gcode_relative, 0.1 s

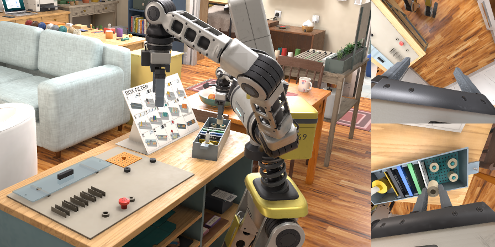R 29 -658 128, 1 1 -100, -36 -93 -1, 26. L 392 242 511, 0 0 -100, 0 100 0, 110. Base. Camera 479 1409 878, -13 -93 -35, -99 12 5

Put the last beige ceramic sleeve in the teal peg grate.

T1 G91 G1 X-1.7 Y-1.5 Z-6.4 A0.0 B0.0 C0.0 S0.0
